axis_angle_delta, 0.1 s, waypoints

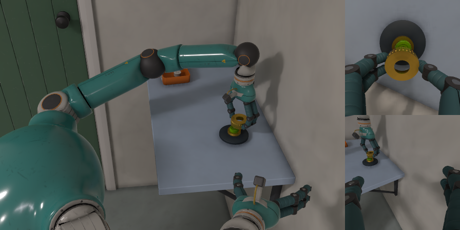R 497 -328 190, 75 61 -25, 65 -75 12, 126, tips 0 -75 146, 12 74 147, -12 74 147. L 654 53 61, 2 1 -100, -27 96 1, 45, tips 0 32 146, 12 -31 147, -12 -31 147. Base. Camera 87 -786 809, 30 75 -59, 93 -37 0

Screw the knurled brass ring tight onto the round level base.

right position: 0.0 0.0 0.0
left position: -0.6 -0.2 -0.2; rotation: -0.32 0.67 0.66 0.7; gripper: 3.0; thumb: 0.0 -1.3 -0.3; index: 0.0 1.1 -0.2; middle: 0.0 1.0 -0.2
base: 0.0 -0.1 0.0
